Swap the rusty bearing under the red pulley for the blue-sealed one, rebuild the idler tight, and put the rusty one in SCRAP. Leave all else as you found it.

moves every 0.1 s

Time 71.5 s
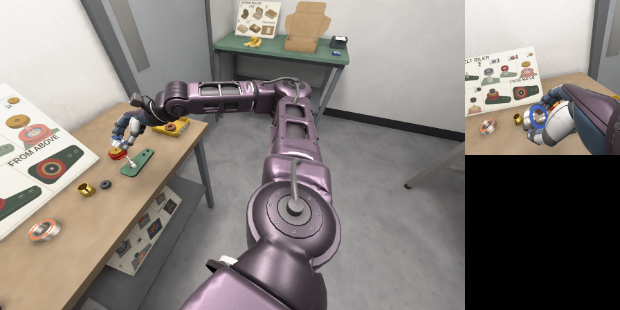C549 R425581329445565447430500572040t513512604i520565605m505564605r491536547l482535543e533558339

R494502503508496495500
R491504505512493492500
R489504506514492491500
R489505505515492490500
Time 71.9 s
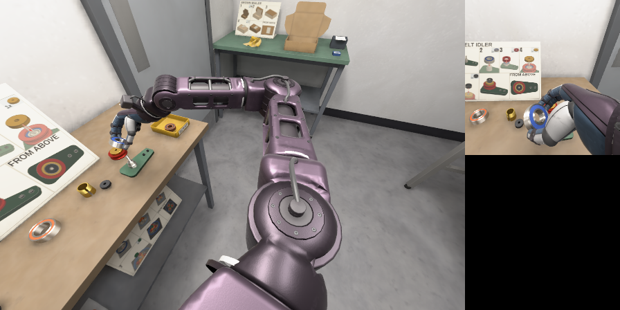C549 R423583332456576453425497566040t513512604i520565605m505564605r491536547l482535543e527557340

R489505505515492490500
R489506505515492490500
R489505506515492491500
R489505506515492491500t500524495i499489498
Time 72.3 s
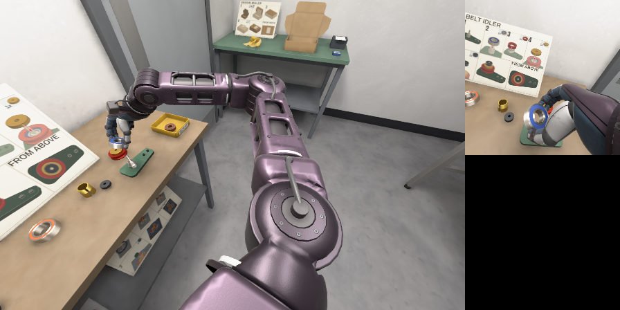C549 R419586335473590467417495555040t513512604i520565605m505564605r491536547l482535543e518556341

R490505506515492491500
R489505505515492490500
R489505505515492490500
R489506505515492491500
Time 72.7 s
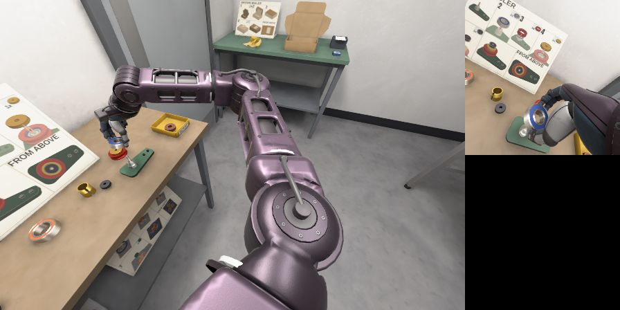C549 R415589338489598484410497544040t512512604i520565605m505564605r491536547l482535543e509554341

R490507505515492491500e479492497
R492509504512493492500
R494510503510495494500
R497507501506497497500t503524495
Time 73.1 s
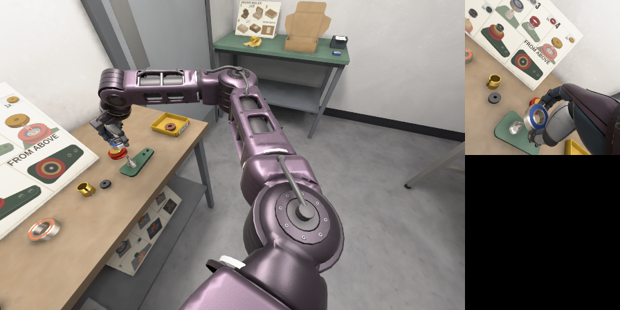C549 R412592341500600499407500536040t512512604i520565605m506564605r491536547l482535543e502552340

R499503499
hold
hold
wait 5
R501498498
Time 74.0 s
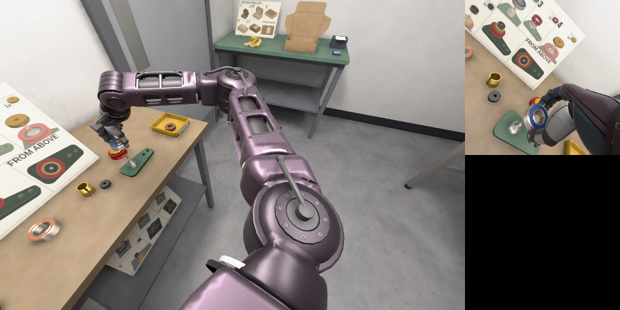C549 R412593341500600500407500536040t513512604i520565605m505564605r491536547l482535543e501552340

hold
hold
hold
R500510498
R499521498
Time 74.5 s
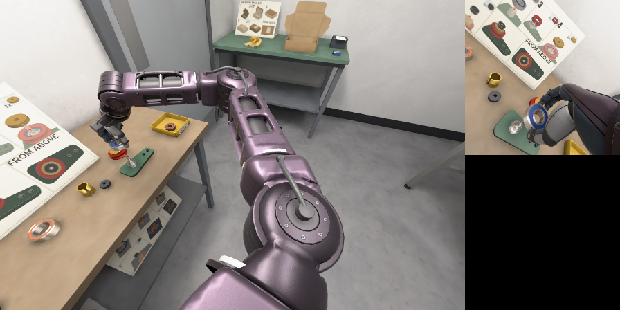C549 R412594341500600500407500536040t513512604i520565605m505564605r491536547l482535543e501553340

R498526497
R498521498
R499512498
R501505498
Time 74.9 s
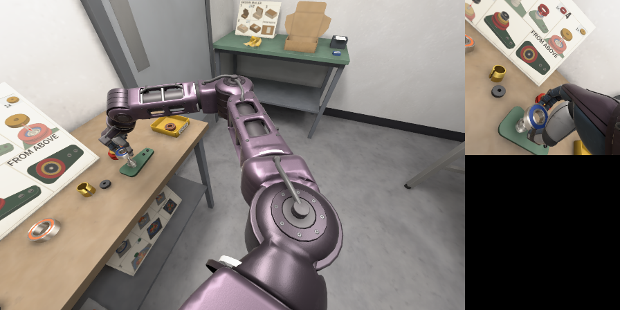C549 R411602340500600500407500536040t513512604i520565605m505564605r491536547l482535543e501556340

hold
hold
hold
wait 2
R500508500
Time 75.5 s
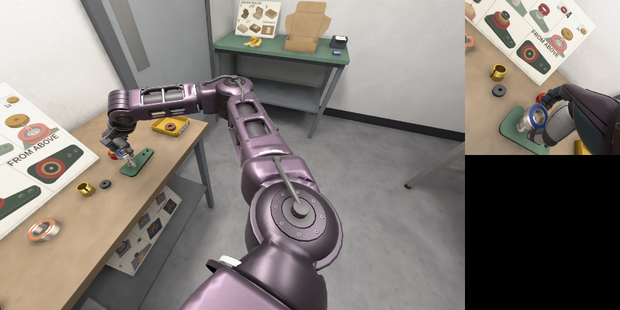C549 R411603340500600500407500536040t513512604i520565605m505564605r491536547l482535543e501557340

R499516501
R499520501
R500517500
R501513499
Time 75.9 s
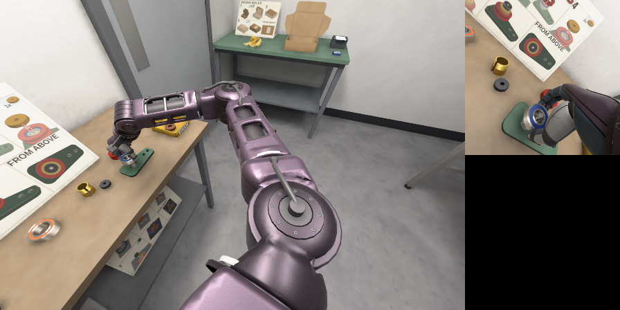C549 R411610341500600500407500536040t513512604i520565605m505564605r491536547l482535543e500560340

R501510499
R500509499
R500508499
hold
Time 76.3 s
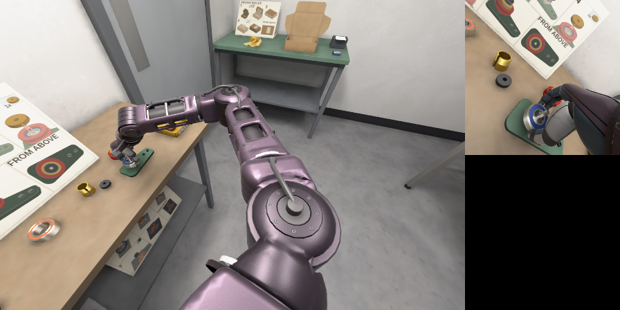C549 R411614341500600500407500536040t513512604i520565605m506564605r491536547l482535543e500562340

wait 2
R500500499t501519497i499492499m500491497
Rt500506500i499497500m500497500
Rt500499500i500501500m500501500
R500497499t500497500i500503500m500503500
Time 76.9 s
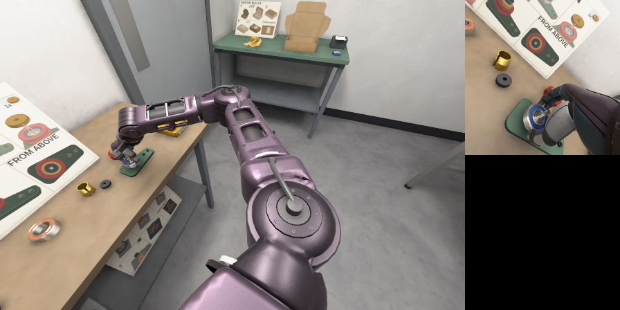C549 R411614341500600500407500536043t513510605i520566605m506565605r491536547l482535543e500562340

R499484499t500496500i500505500m500505500
R496469501500501500500t500485499i500517499m500518499r500499504l500499503e497485500
R487465509t500484500i500516500m500518500r500499503e488483498
R476471517500502500500t500489500r500498506l501498505
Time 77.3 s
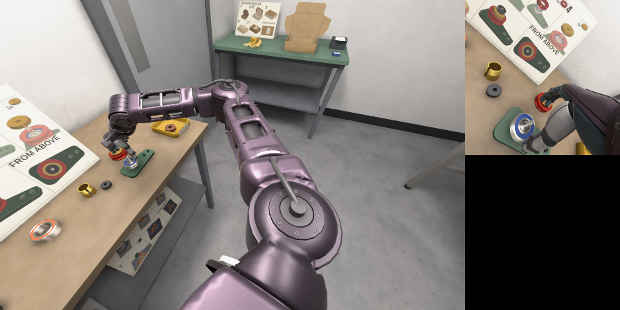C549 R408605344500600500407500537075t513494604i521583605m506582605r491535550l482534545e498559340

R466483524r500500503l500500503
R461493528501502500500r500501503
R464503526501502500500t500501500r500500502l500500501
R472509520l500500501
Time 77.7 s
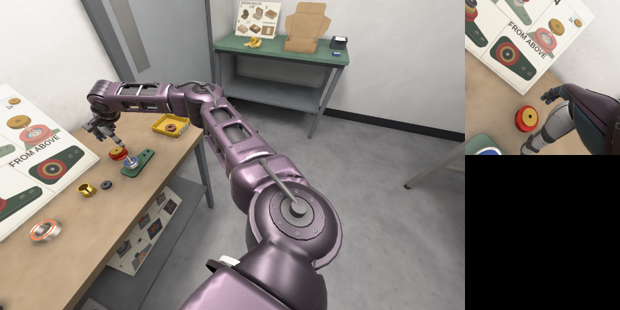C549 R394603354500600499408501539077t513494605i520584605m506584605r491535554l482534548e484558335

R483513511
R492515505r500500501l500500501
R498510501r500500501
hold
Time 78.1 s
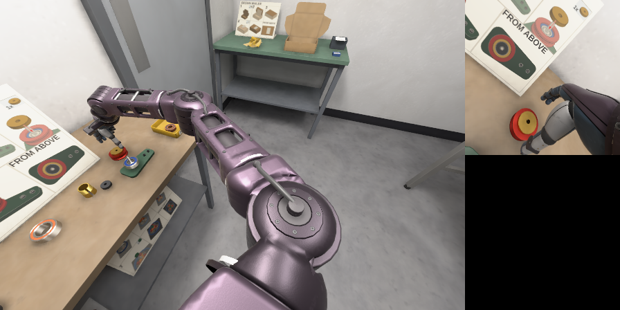C549 R391608356500600500408500539077t513494604i520584605m506584605r491534555l481534549e477561331

Rr500499501
hold
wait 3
R500512499t500504501i499498500m500498500l501499501
R499523498t500512502i499494501m500494500r500500498l501499499
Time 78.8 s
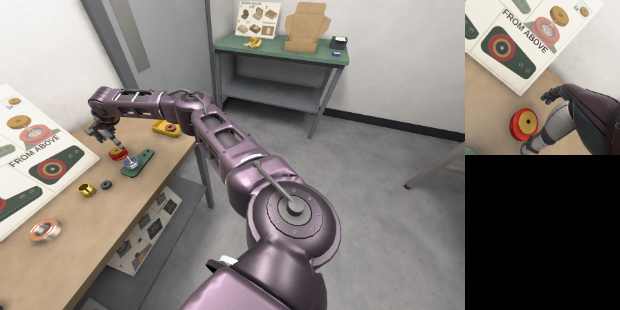C549 R391609357500600500408500539076t513495605i520584605m506584605r491534556l482533550e477562331

R499526498t500505501i500498500m500497500r500500499l501499500
R499519499t499498499i500501500m500501500
R500515499m500502500r500500501l500500501
R501513498
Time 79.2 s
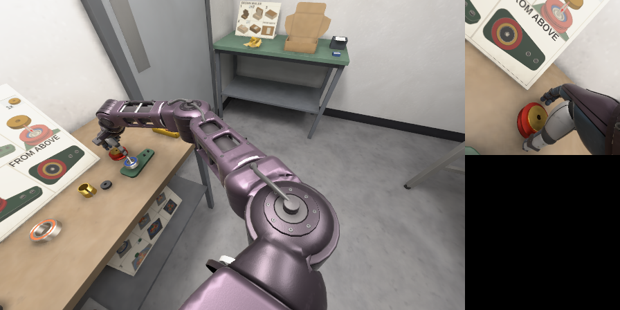C549 R390618357500600500408500539072t513498605i520582606m506582605r492533555l482532549e476567330

R501509498
Rt500499500
hold
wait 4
Rt500505500i500496500m500495500
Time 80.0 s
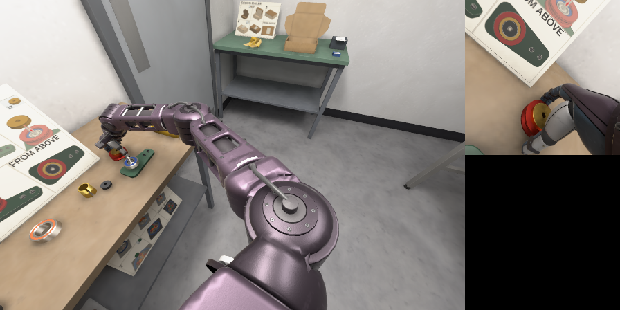C549 R391621356500600500408500539074t512496605i520583606m506582605r492533556l482533550e476568330

hold
Ri500496500m500495500
Rt500504500i500496500m500495500
Rt500504500i500496500m500495500
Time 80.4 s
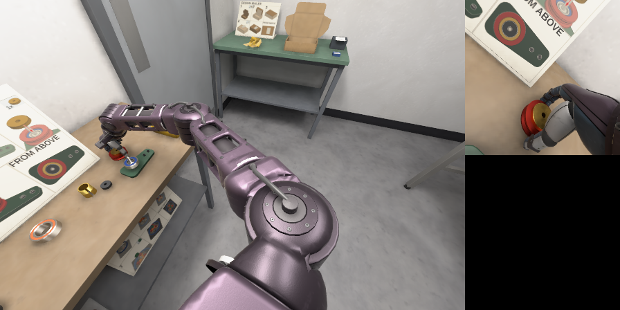C549 R390621356500600500408500539063t512501605i520578606m506576605r492533556l482533550e476568330

Rt500504500i500496500m500495500
Rt500504500i500496500m500495500
Rt500504500i500496500m500499500
Rt500499500i500496500
Rt500503500i500499500m500498500
Rt501512500i500496500m500493499r500501498l500500499
Rt501522498i499492499m500490498r500500497l501500498
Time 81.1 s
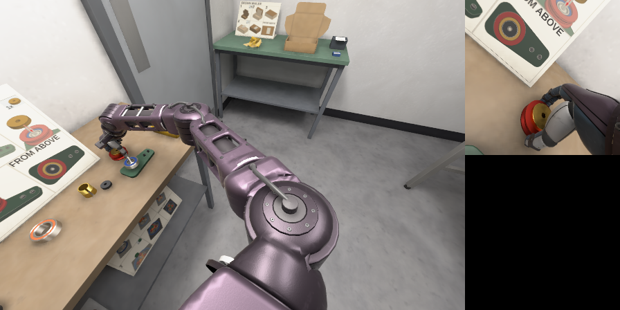C549 R391621356500600500408500539055t512504605i520573606m506572605r492534555l482533550e476568330

R500493499t501525497i499490499m500489498e501494501
R500482499i499489499m499488498r500500498l501501498e500488503
R502469497t501524497i499488500m499487498r500500498l501500498
R506458494r500500498
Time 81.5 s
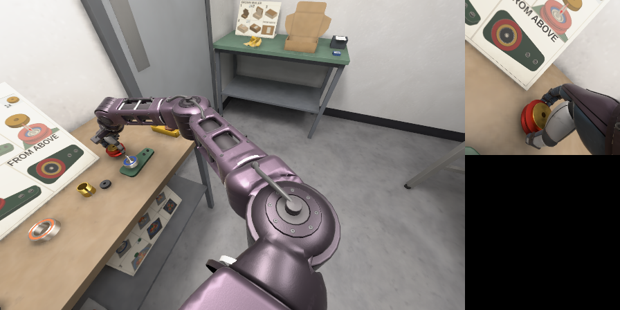C549 R391614356500600500408500539053t512506605i520572605m505572605r492534552l483533547e477563331

R516460488m500487498r500500498l500500498
R527470479
R535484473r500500498l500500498
R539494470
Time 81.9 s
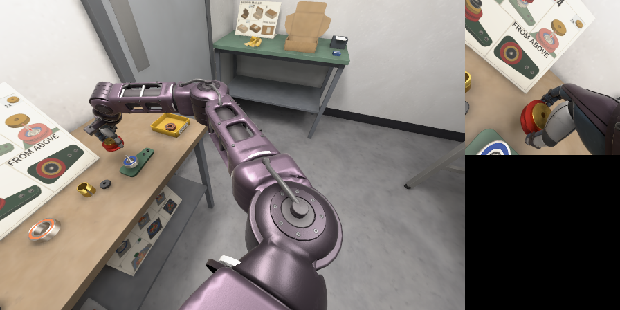C549 R399602350499600501408499539053t513506605i520572606m505571605r492534550l482533545e489557337

R535500472r500501498l500501498e534497510
R529502477e526497507
R519501485
R509500492
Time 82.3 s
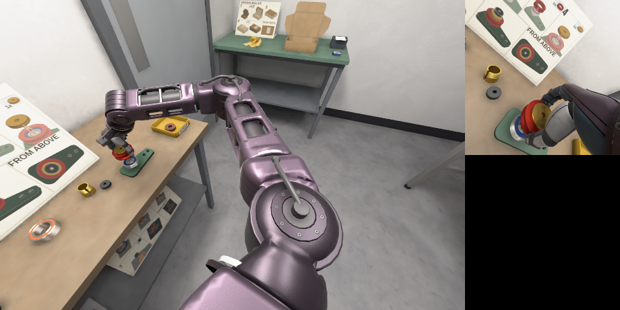C549 R411603341499600501408499539053t513506605i520572606m505571605r492534548l482534543e500556340

Rr500501499l500501499
hold
hold
hold
R501499498
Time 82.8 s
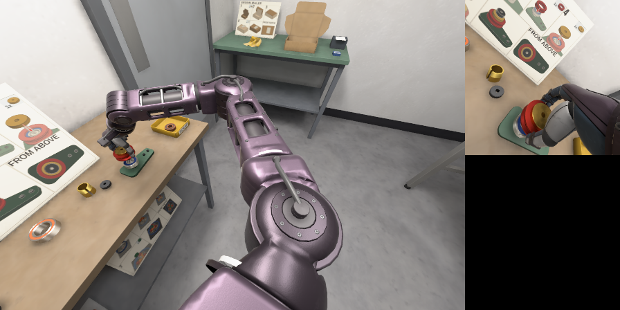C549 R411603341500600500408500539053t513506605i520572606m505571605r492535547l482535542e500556340

hold
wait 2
R500505499
R500511499
R500513499
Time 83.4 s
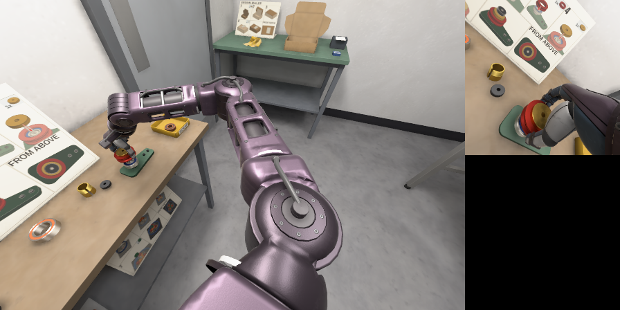C549 R411605341500600500408500539053t513506605i520572606m505571605r492535547l482535542e500557340

R501511499
R501508499
R501507498
R500507498
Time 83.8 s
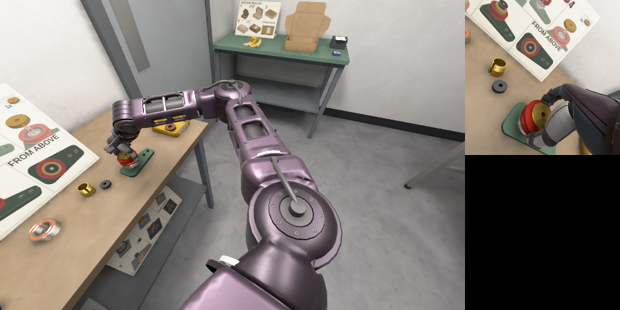C549 R411609341500600500408500539053t513506605i520572606m505571605r492535547l482535542e500559340

R500507498
R501507499
R501507499
R501508499500501500500t500524497i499488499m501488498r499501499
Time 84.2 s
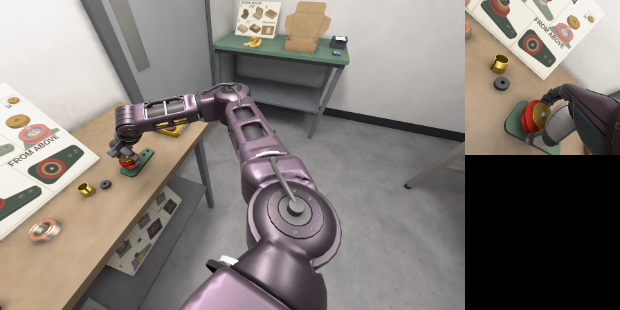C549 R411612341500600500408500539053t513506605i520572606m505571605r492535547l482535542e500561340

R500507498
R500504498
hold
hold
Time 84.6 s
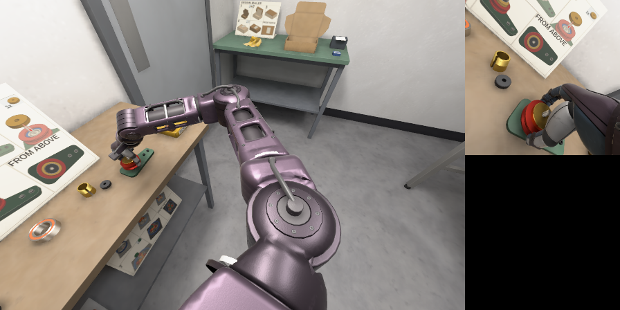C549 R411614340500600500408500540053t511506605i520572606m506571605r491536547l482535542e500562340

R501500499t501512499i500494500m500494499
Rt501500500i500499500m500499500
Rt500498500i500502500m500502500
R500497499t500496500i500504500m500504500
R500485498500501500500t500493500i500508500m500508500r500500501l500500501
R497470495500502500500m500508500r501497503l500498504
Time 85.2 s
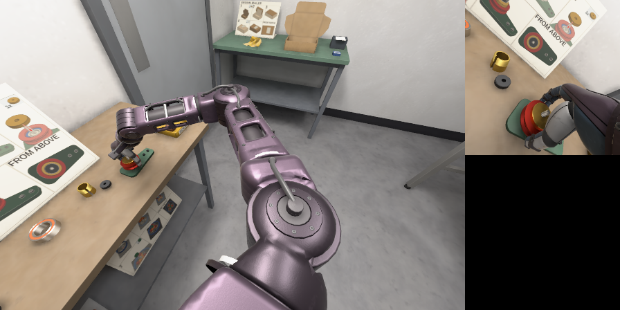C549 R411613340500600500408500540062t512501605i520577606m506576605r491536547l482535542e500561340

R490465486500504500500t501497500i500504500m500504500r500498505l500499503e488483498
R482470475500505500500r500499503l501498505e477484494
R474482466500506500500m499499500r500500502
R471494462500506500500r500501503l501499503
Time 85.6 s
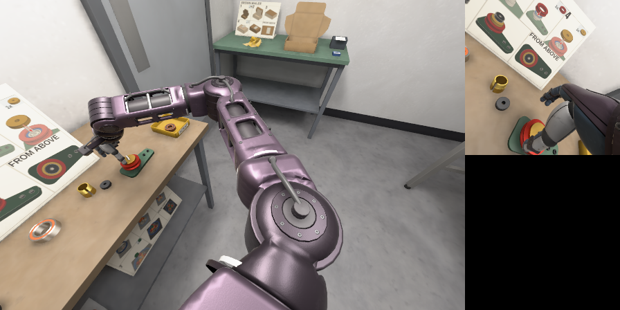C549 R406602334500600500411500545070t512498604i520581606m506581605r491534551l482533547e492556338

R474503466500505500500
R480510472500504500500r500500503l500500501
R488514483l500500501
R495515492501501500500
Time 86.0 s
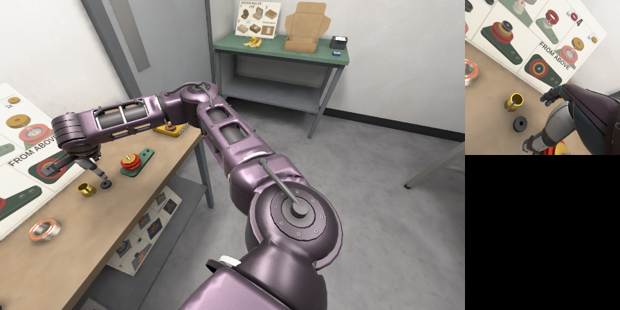C549 R397605322500600499414500551069t513498604i520581606m505580605r492534555l482532549e481557334

R499510497
Rr500500501
hold
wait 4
Rm500499500
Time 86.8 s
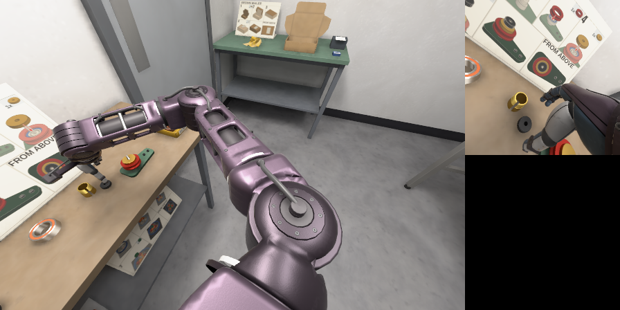C549 R396607321500600500414500551069t512498604i520581606m505580605r492534556l482532550e480559333

Rt500498500i498502500m500489498
Rt500495500i495506499m499467484
Rt500493499i493507498m500461469
Rt500493498i494506498m500472464
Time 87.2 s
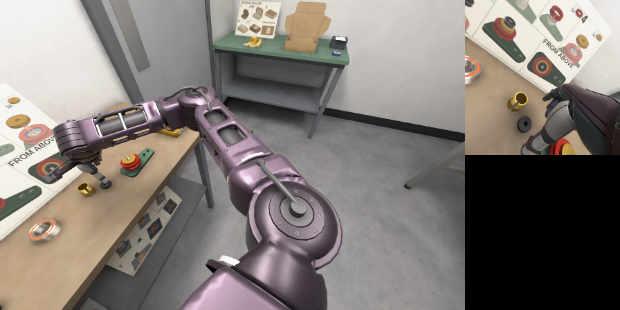C549 R396607321500600500414500551060t512493604i514587604m504543583r492534556l482532550e480559333

Rt500496499i497503499m501487475
hold
Rm500498494
Rm500500496
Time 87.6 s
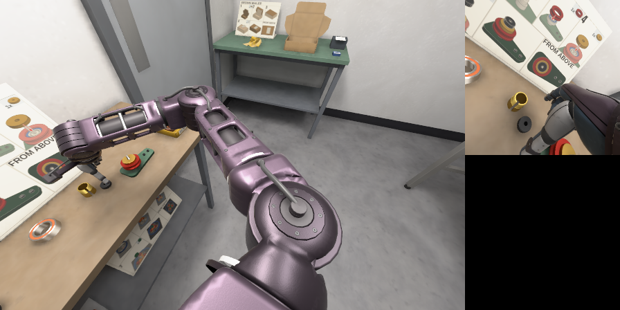C549 R396607321500600500414500551061t512489603i513589604m505536564r492534556l482532550e480559333

R501506499t500512501i500489501
R501517498
R501524498t500514501i500488501e499510499
R501522498t500512500i500488500e499508499
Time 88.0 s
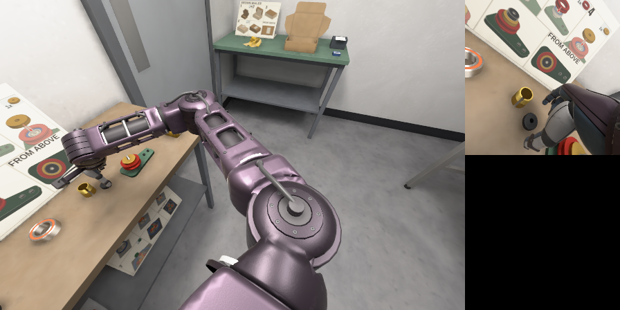C549 R397614321500600500414500551041t512503605i513576605m505537563r492534556l482532550e480562333

R501518498t500503500i500495500
R501515498t501510500i501489500m500500498r500500498l500501499
R500511499t500502500i500498500m501500500r500499500l500501500
Rt500510499i500490499m500500499r500500499l500500499
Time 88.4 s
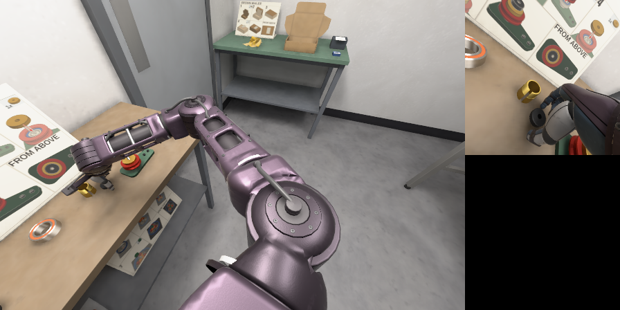C549 R397620321500600500414500551028t513511605i513567605m505537562r492534555l482533549e480564333

Rt500501500i500501500m500500501r500500501l500500501
Ri500501500
R501499499
hold
Rt500499500
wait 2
Rt500505500i500495500
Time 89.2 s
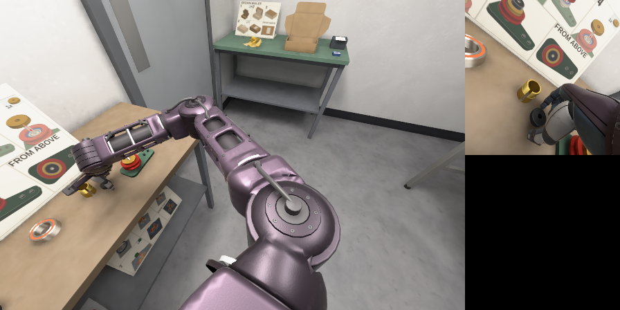C549 R397620321500600500414500551028t513512605i513567605m505537562r492534556l482533550e480565333

hold
Rt500505500i500495500
Rt500505500i500495500
Rt500505500i500495500
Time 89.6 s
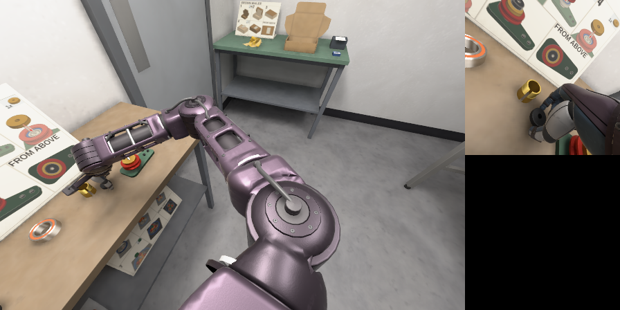C549 R397620321500600500414500551019t513517605i513561605m505537562r492534556l482533550e480565333

Rt500505500i500495500
Rt500505500i500495500
Rt500504499i500496499
Rt501511497i501490497m500500498r500500498l501500498
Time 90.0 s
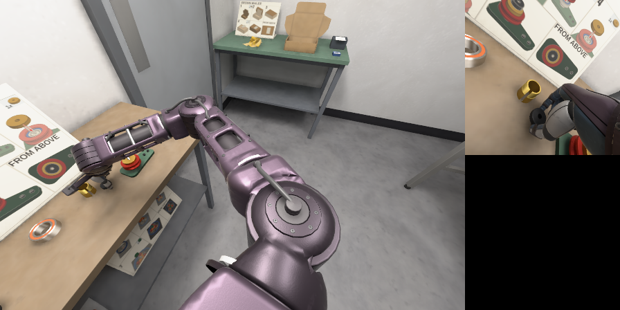C549 R397620321500600500414500551015t513520605i513559606m505537562r492534556l482533550e480565333

Rt501517495i502483495m500500497
R500495498500498500500t501518495i502483495r500500497
R500486498500495500500t501518495i502482495m500500497l501500498
R500477499500491500500r500500498
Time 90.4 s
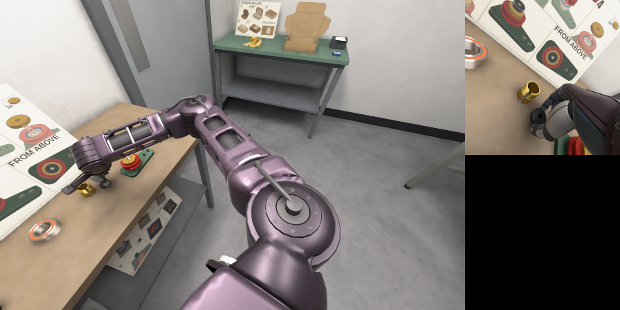C549 R397618321500600500413500549013t512521604i512557605m505537559r492534553l483533548e481564333

R501474500500486500500t502518495m500500497r500500498l500500498
R502473501500482500500r500500498l500500498
R504474504500480500500
R507477508500479500500m500500498r500500498l500500498
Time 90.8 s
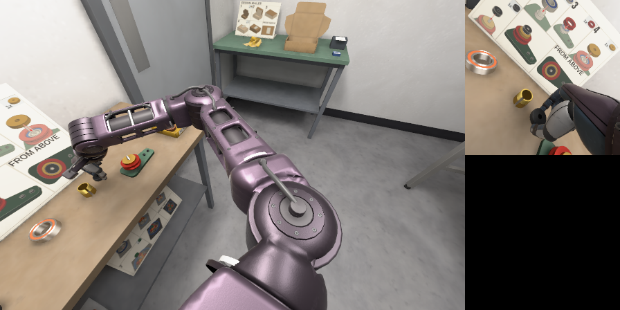C549 R397608322500600500404500528013t512521604i512557605m505537556r492534551l482533546e484559335

R511481512500480500500
R514486516500480500500
R515492518500480500500m500500498r500501498l500501499e518497507
R516497520500479500500e516500506
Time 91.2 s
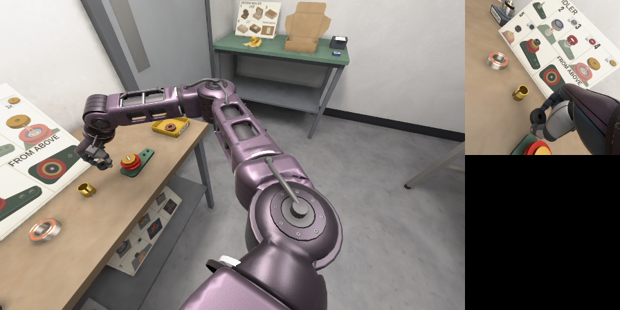C549 R402602328500600500400500501013t512521604i512557605m505537554r492534549l482533544e491557338

R516500520500479500500
R516501520500480500500
R516501519500481500500
R514500517500483500500m500501499r499501499l500501499
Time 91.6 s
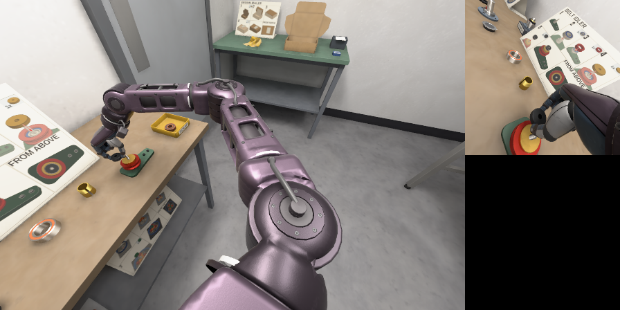C549 R408602336500600500403500474013t512521604i512557605m505537553r492534548l482534544e496559339

R511500513500486500500
R507500508501490500500
hold
hold
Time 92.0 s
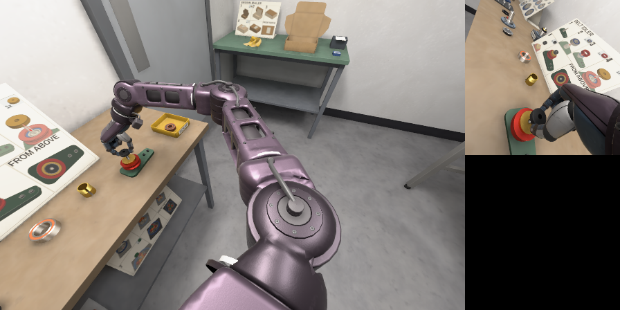C549 R411603340500600500408500461014t512521604i512557605m505538552r491535547l482535543e497560339

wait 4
R501499499
hold
hold
hold
R500501499
R500503499
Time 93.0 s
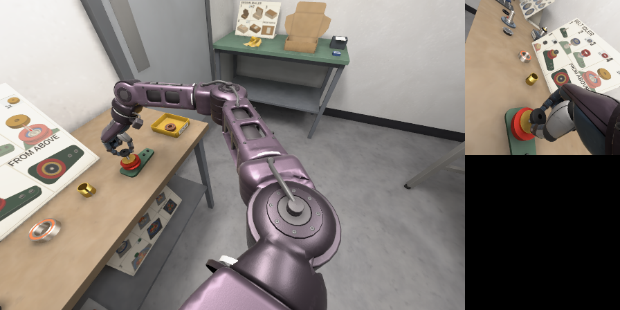C549 R411603341500600500408500461014t512521604i512557605m505538552r491535547l482535543e497560339

R500505499
R500506498
R500507498
R500507498500503500500
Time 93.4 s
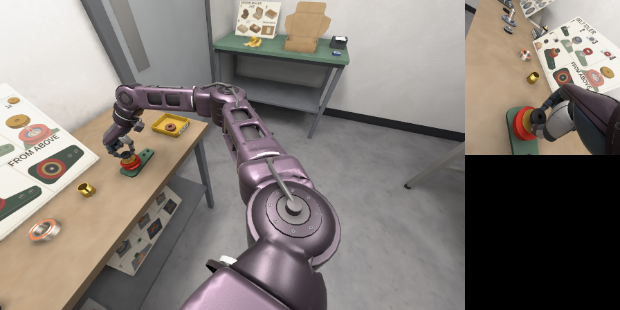C549 R411606340500600500408500461014t512521604i512557605m505538552r491535547l482535543e497561339

R501505499500519500500
R501502499500538500500e517489504
R501500499500549500500
R501500499500551500500
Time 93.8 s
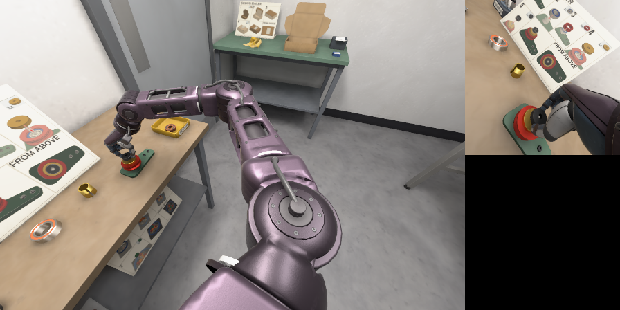C549 R411607341500600500400500510013t512522604i512557605m505538552r491535547l482535543e501559340

R501500499500552500500
R500500499500555500500
R500500499501557500500
R500500498501557500500
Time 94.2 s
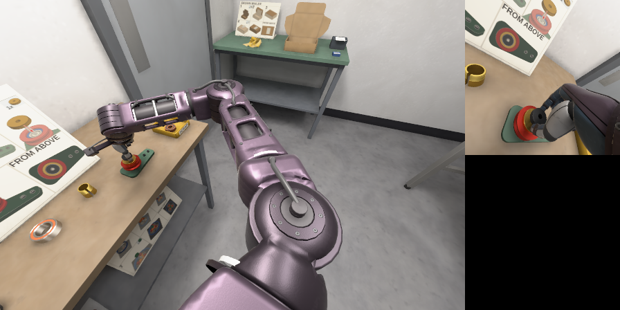C549 R411607340500600499433500574013t512521604i512557605m505538552r491535547l482535543e495558339

R500501498501557500500e456472484
R500501498500557499500
R501499500501544499500e455441470
R501499500501524499500
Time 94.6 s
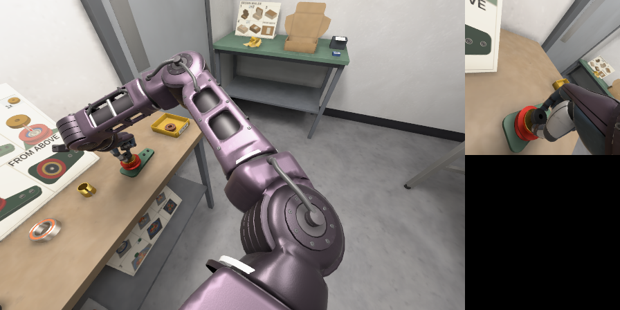C549 R411607341499600500492500600013t510522604i512557605m505538552r491535547l482535543e478542331

R501499500
hold
hold
R500500499t502513497i502488497r500501500
Rt501504499i501497499r500501500
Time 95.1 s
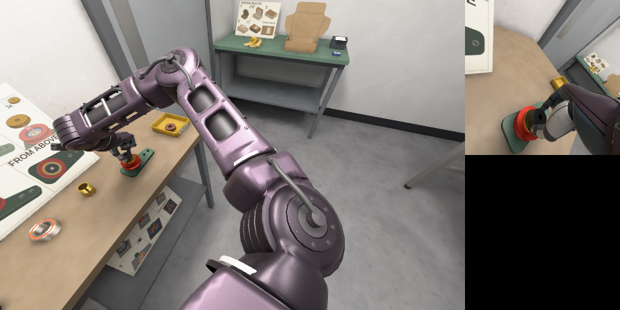C549 R411607341500600500494500600015t511520605i513557605m505538552r491536547l482535543e476540329

Rt500499500i500501500r500499500
Rt500497500i500504500r500499500
Rt500495500i499505500
Rt501484500i500517500m500499504r500500502l500499501
Rt501486500i500513500m500500505r500499505l501498504
